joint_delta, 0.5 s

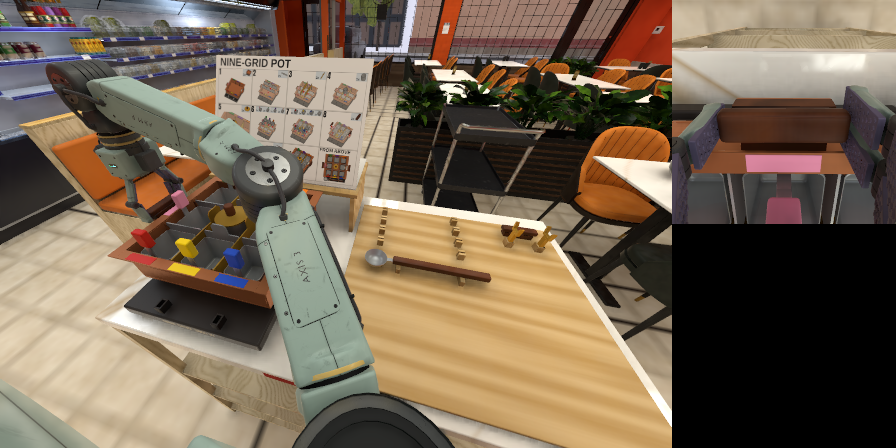R joints -37 113 -86 52 -74 106 -4, 490 572 1029, 0 0 -100, 99 12 0, 82. Torso joints 605. Base. Camera 235 31 1344, 71 27 -65, 36 -93 0

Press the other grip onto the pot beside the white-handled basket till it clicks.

R500500500500500499500511 B500500500
